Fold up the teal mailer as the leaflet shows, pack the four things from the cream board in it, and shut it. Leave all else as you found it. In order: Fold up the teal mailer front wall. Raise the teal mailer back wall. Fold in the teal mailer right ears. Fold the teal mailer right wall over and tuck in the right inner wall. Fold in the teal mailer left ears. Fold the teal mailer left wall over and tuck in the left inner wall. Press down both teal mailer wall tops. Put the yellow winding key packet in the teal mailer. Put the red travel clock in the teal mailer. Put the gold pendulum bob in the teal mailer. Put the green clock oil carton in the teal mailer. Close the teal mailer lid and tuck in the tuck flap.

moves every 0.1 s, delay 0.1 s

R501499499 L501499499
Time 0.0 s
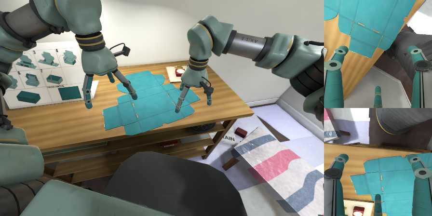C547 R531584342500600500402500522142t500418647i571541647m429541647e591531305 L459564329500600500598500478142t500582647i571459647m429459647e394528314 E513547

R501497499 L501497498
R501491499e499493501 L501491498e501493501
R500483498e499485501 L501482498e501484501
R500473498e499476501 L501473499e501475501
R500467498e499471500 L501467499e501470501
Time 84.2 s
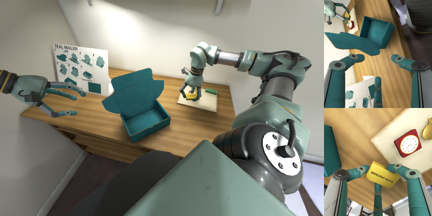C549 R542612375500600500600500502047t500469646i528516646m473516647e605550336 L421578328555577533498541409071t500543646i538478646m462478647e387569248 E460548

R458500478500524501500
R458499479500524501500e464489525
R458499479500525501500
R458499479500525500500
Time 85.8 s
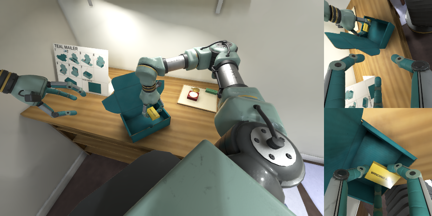C549 R489618349500600500553500416047t500469646i528516646m473516647e561549358 L421578328555577533498541409071t500543646i538478646m462478647e387569248 E460548

R501547499
R501540500
R502532500
R502520500
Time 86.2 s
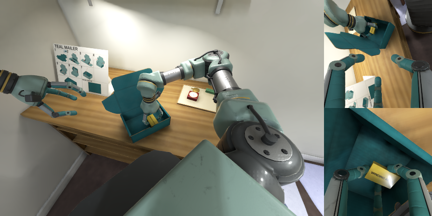C549 R488633349500600500553500415047t500469646i528517646m472516647e558557358 L421578328555577533498541409071t500543646i538478646m462478647e387570248 E460548

hold
hold
R501500499
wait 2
R502499500500501500500
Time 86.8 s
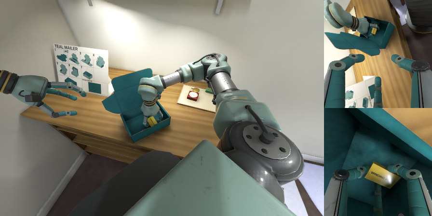C549 R488637349500600500553500415047t500469646i528517646m472516647e558560358 L421578328555577533498541409071t500543646i538478646m462478647e387570248 E460548

Rt500504499i491497497m510496497
Rt500501499i497499499m503499499
R501498500500500500500t500499500i501500500m499500500
R501497500t500498500i502501500m498501500
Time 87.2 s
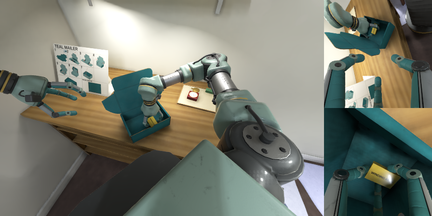C549 R488637349500600500552500415049t500469646i529517646m472516647e558559358 L421578328555577533498541409071t500543646i538478646m462478647e387570248 E460548

R501493499t500497500i502502500m498502500
R502476499t500496500i503502500m497502500
R503456500t500488501i510506500m490506500
R507445502500499500500t500480501i517509500m484510500
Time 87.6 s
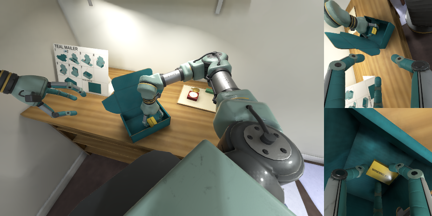C549 R488633349500600500552500415056t500465646i532519646m468518647e558558358 L421578328555577533498541409071t500543646i538478646m462478647e387570248 E460548

R514446504500497500500t500482500i515508500m484509499
R527458508500495500500
R538469512500492500500t500495500m495503500
R551483516500490500500
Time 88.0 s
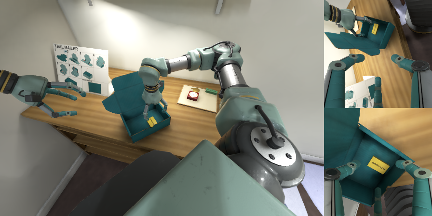C549 R493616351500600500555500417093t500445646i547527647m452527646e564549358 L421578328555576533498541409071t500543646i538478646m462478647e387570248 E460548

R559491520500488500500
R563497523500488500500
R564499526500487500500
R561500531500487500500
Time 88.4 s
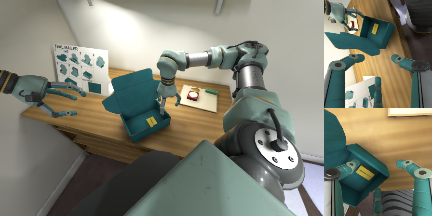C549 R511612357499600500566500425096t500444647i548528646m451528647e582547352 L421578328555577533498541409071t500543646i538478646m462478647e387570248 E460548

R557501536500487499500
R552502542500487499500
R549503547500487499500
R546504551500486500500
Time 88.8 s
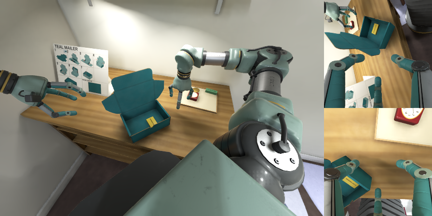C549 R529613370500600500576500435096t500444647i548528646m451528647e596549344 L421578328555577533498541409071t500543646i538478646m462478647e387570248 E460548

R545504553501486500500
R544504553501486500500e492497505
R543504553501486500500e487495509
R542504554501487500500
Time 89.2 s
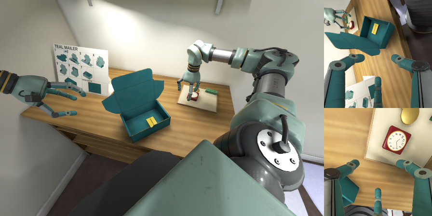C549 R544614387500600499585500448096t500444647i548528646m451528647e600549341 L421578328555577533498541409071t500543646i538478646m462478647e387570248 E460548

R540504551501487500500
R530503537
hold
hold
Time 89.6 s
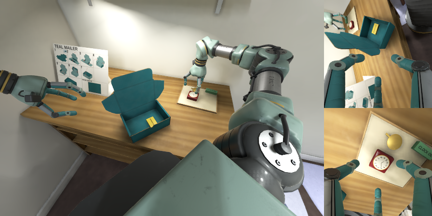C549 R555615403500600499591500459096t500444647i548528646m451528647e597548343 L421578328555577533498541409071t500543646i538478646m462478647e387570248 E460548

hold
hold
hold
R502516500
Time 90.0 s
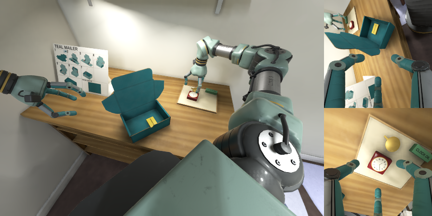C549 R556615404500600500591500459096t500444647i548528646m451528647e596548344 L421578328555577533498541409071t500543646i538478646m462478647e387570248 E460548

R503532499
R503541498
R503539499
R502532499
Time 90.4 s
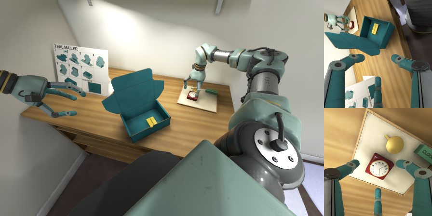C549 R556625403500600500591500459096t500444647i548528646m451528647e595550344 L421578328555577533498541409071t500543646i538478646m462478647e387570248 E460548

R502525499
R501519499500499500500
R501515499
R501510499
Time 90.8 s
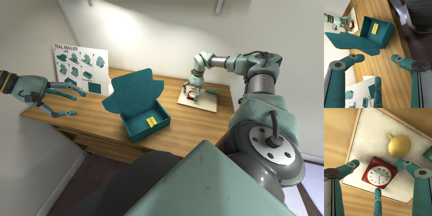C549 R556633403500600500591500460096t500444647i548528646m451528647e594553345 L421578328555577533498541409071t500543646i538478646m462478647e387570248 E460548

hold
hold
hold
Rt500505500i496498500m503498500
R503500499t500513500i489494500m510494500
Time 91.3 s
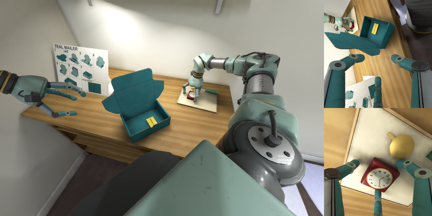C549 R556635403500600500592500460096t500444647i548528646m451528647e593554345 L421578328555577533498541409071t500543646i538478646m462478647e387570248 E460548

hold
Rt500511500i490494500m510494500
Rt500511500i501500500m498502500
R501500500t500512500i501501500
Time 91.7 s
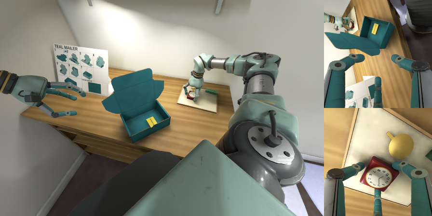C549 R557635403500600500592500460075t500458647i540522647m457523647e594554345 L421578328555577533498541409071t500543646i538478646m462478647e387570248 E460548

Rt500500499i497500499m503500499
Rt500502499i490495499m511494499
Rt500506497i484491497m517490497
Rt500511497i481490496m520489496
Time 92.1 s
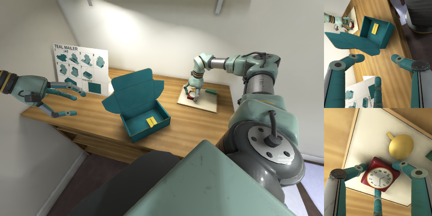C549 R557635403500600500592500460071t500463646i539521646m458523647e594554345 L421578328555577533498541409071t500543646i538478646m462478647e387570248 E460548

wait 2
R500485498500501500500
R498470496
R492458488500503500500
R485456478500505500500
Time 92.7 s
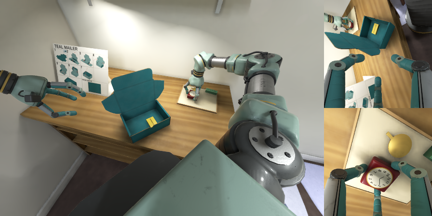C549 R556631403500600500591500459068t500464646i539520646m458522647e595553344 L421578328555577533498541409071t500543646i538478646m462478647e387570248 E460548

R477459467500508500500
R470463459500510500500
R465472452500512500500
R461480448500513500500
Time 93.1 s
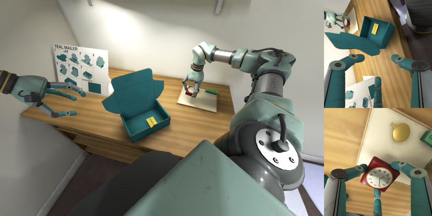C549 R549618394500600500588500453068t500464646i539520646m458522646e599550341 L421578328555577533498541409071t500543646i538478646m462478647e387570248 E460548

R460488445499514500500e489493507
R458494444499514501500i481493496m519492497
R456497446499514501500
R453498449499514501500
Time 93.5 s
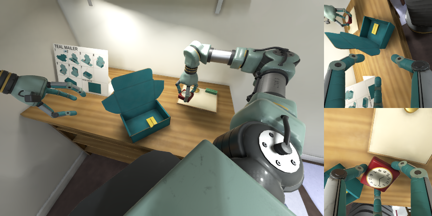C549 R536612376500600500580500440068t500464646i539520646m458522647e600548341 L421578328555577533498541409071t500543646i538478646m462478647e387570248 E460548

R449499454499514500500
R444499460499514500500
R440500466500514500500m520493496
R438500470500514501500e429495531
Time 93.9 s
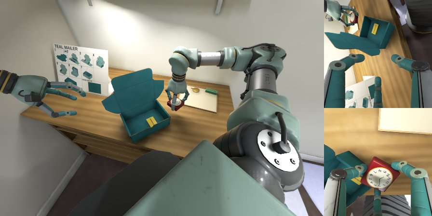C549 R519612361500600500569500428068t500465646i539521646m458522647e590547347 L421578328555577533498541409071t500543646i538478646m462478647e387570248 E460548

R438502473500514501500e428495527
R442505475499513501500e429500523
R455517480499510500500
R469528486499507500500
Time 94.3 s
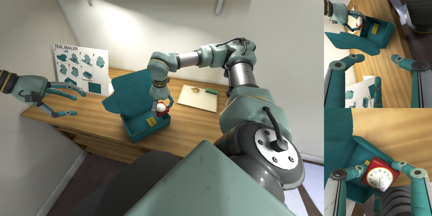C549 R498612351500600500557500418068t500465646i539521646m458523647e570545356 L421578328555577533498541409071t500543646i538478646m462478647e387570248 E460548

R485540492500504501500
R495544497
R500540499
R502532500
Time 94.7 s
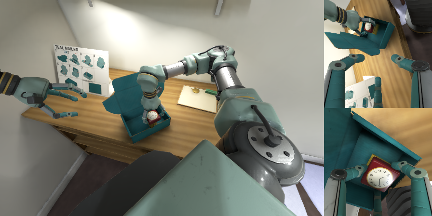C549 R490625347500600500552500415068t500465646i539521646m458523647e560553358 L421580328555577533498541409071t500543646i538478646m462478647e387571248 E460548

R502520499
Ri480494495
hold
hold
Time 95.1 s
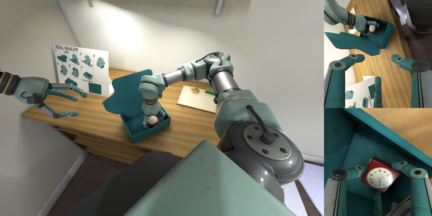C549 R490634347500600500552500415068t500465646i539521646m458523647e560558358 L421579328555577533498541409071t500543646i538478646m462478647e387571248 E460548

hold
R501499500t500504499i490497499m510496499
R501498500t500499500i500499500m501500500
R501497500t500498500i501501500m499501500
R502493500t500497500i502501500m498501500
R503476500t500497500i502502500m497502500
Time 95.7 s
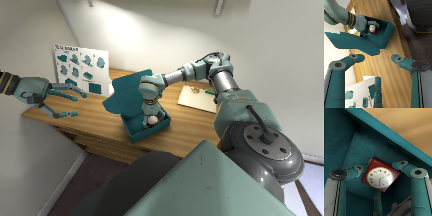C549 R489633347500600500552500415072t500463646i540521647m457524647e560558358 L421579328555577533498541409071t500543646i538478646m462478647e387571248 E460548

R506458501501500500500t500488500i506504500m494504500
R514450504t500484501i508506500m491506500
R524454508501501500500i505504500m495504500
R538468514m499501500
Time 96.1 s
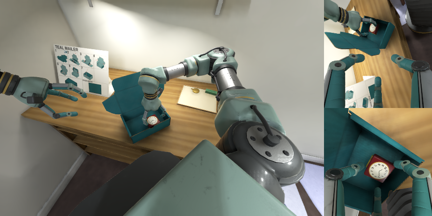C549 R491623348499600501552501415088t500452646i546525647m451527647e562553358 L421579328555577533498541409071t500543646i538478646m462478647e387571248 E460548

R550481519500502499500m504499500
R559491524500503499500t500499500
R563496527
R563498530500503500500m501499500
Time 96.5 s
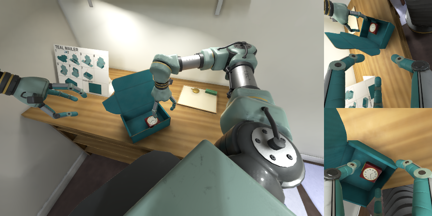C549 R505614354500600501550501414094t500446647i547527647m451528647e577548353 L421579328555576533498541409071t500543646i538478646m462478647e387571248 E460548

R561499534
R558500539500503500500
R554502545
R549503550500503500500
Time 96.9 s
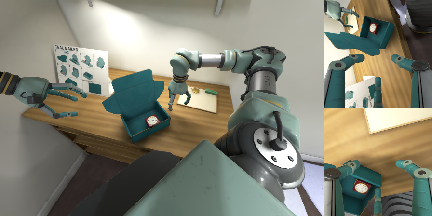C549 R524614365500600501548501412093t500445647i547527647m452528647e595549345 L421579328555577533498541409071t500543646i538478646m462478647e387571248 E460548

R546503554
R544503555501503500500
R544503556
R543504556501503499500e484496510
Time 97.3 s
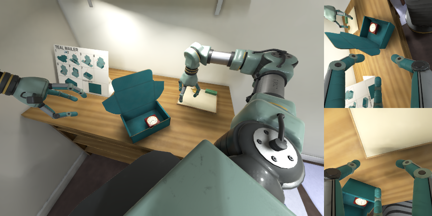C549 R540615382500600500545501411093t500445647i547527647m452528647e600550341 L421579328555577533498541409071t500543646i538478646m462478647e387571248 E460548

R543504556
R543503556501503499500
R543503556501503500500
R541503552
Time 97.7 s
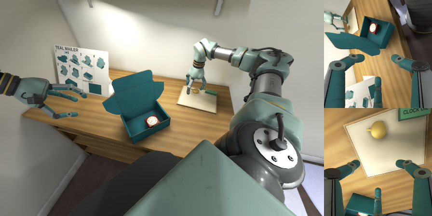C549 R553616401500600501543501410093t500445647i547527647m452528647e597550343 L421580328555577533498541409071t500543646i538478646m462478647e387571248 E460548

R538503549501502500500
R530502539
R519501523
hold
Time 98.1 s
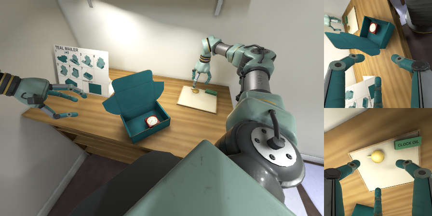C549 R566617418500600501540501408093t500445647i547527647m452528647e587551349 L421580328555577533498541409071t500543646i538478646m462478647e387571248 E460548

hold
R502500499
hold
R501502499t500503500i496498500m503498500
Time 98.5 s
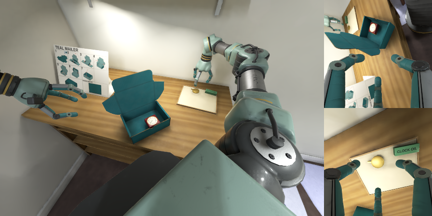C549 R568617420500600501540501408093t500445647i547527647m452528647e585551350 L421580328555577533498541409071t500543646i538478646m462478647e387571248 E460548

R501511499t500511500i490495500m510494500
R501520499i490494500m510494500
R502527498t500511500i490495500m510494500
R501529498t500503499i495497499m505497499
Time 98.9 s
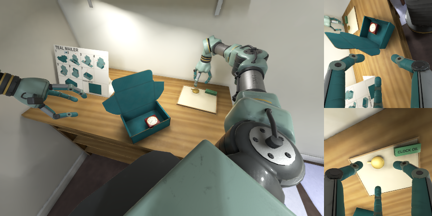C549 R568620420500600501540501408077t500454647i540523647m459523647e585552350 L421580328555577533498541409071t500543646i538478646m462478647e387571248 E460548

R501527499t500502500i498499500m502499500
R501525499t500504499i496497499m505497499
R501522499499500500500t500510499i489494498m511494498
R502519498t500502500i497499500m503499500
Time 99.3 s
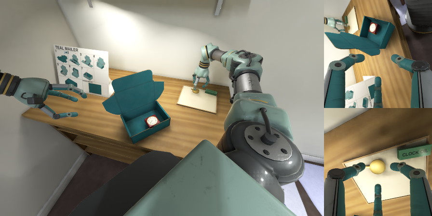C549 R567629420500600501540501408065t500459646i535520646m465520646e583556351 L421580328555577533498541409071t500543646i538478646m462478647e387571248 E460548

R501516499t500498501i502502501m497502501
R501514499m495503501
R501512499
R502510499
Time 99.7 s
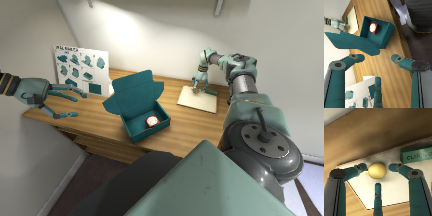C549 R567635420500600500540500408060t500461647i532519646m467519647e581559352 L421580328555577533498541409071t500543646i538478646m462478647e387571248 E460548

R501508498i501500500
R501507498
R501505498
hold
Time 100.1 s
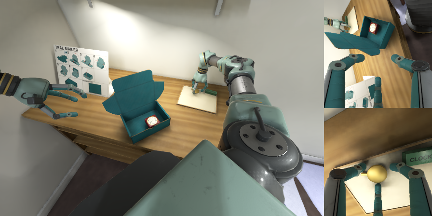C549 R568638420500600500540500408062t500461647i534520647m466520647e580561352 L421580328555577533498541409071t500543646i538478646m462478647e387571248 E460548

hold
hold
Rt500505500i496498500m503498500
R501502499t500511500i490495500m509494500
Rt500504499i495497499m505497499
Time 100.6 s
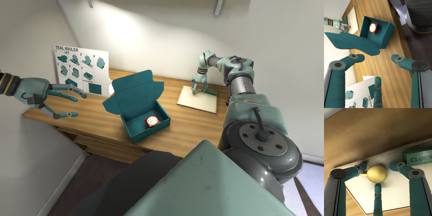C549 R568638420500600500540500408060t500463647i534519647m467519646e580561352 L421580328555577533498541409071t500543646i538478646m462478647e387571248 E460548

R501503500t500508497i488493497m511494497
Rt500511496i486492495m515492495
Rt500510497m513492496
Rm513491496
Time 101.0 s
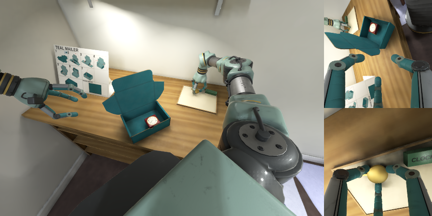C549 R567639420500600500540500408045t500470645i525515645m472517645e579561352 L421580328555577533498541409071t500543646i538478646m462478647e387571248 E460548

hold
hold
Rm512491496
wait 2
R502497499
R502491499
R502482499
R502475499i490494496m511490496
